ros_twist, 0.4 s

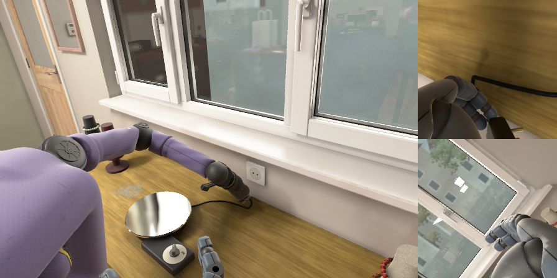R 464 -47 455, -43 90 9, 90 43 -4, 83, tips 17 -11 104, 26 92 107, 7 92 107. L 500 608 72, 2 90 -44, -68 33 65, 33, tips 16 -11 106, 26 -60 107, 7 -60 107. Camera 566 -234 697, -17 88 -43, 98 15 -8

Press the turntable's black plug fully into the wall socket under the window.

right_twist: {linear: {x: 0.000, y: 0.000, z: 0.000}, angular: {x: 0.00, y: 0.00, z: 0.00}}
right_gripper: {position: 0.083}
right_thumb: {thumb_x: 0.000, thumb_y: 0.000, thumb_z: 0.000}
right_index: {index_x: 0.000, index_y: 0.000, index_z: 0.000}
right_middle: {middle_x: 0.000, middle_y: 0.000, middle_z: 0.000}
left_twist: {linear: {x: 0.000, y: -0.024, z: 0.024}, angular: {x: 0.33, y: 0.14, z: -0.60}}
left_gripper: {position: 0.018}
left_thumb: {thumb_x: 0.000, thumb_y: 0.000, thumb_z: 0.000}
left_index: {index_x: 0.000, index_y: 0.000, index_z: 0.000}
left_middle: {middle_x: 0.000, middle_y: 0.000, middle_z: 0.000}
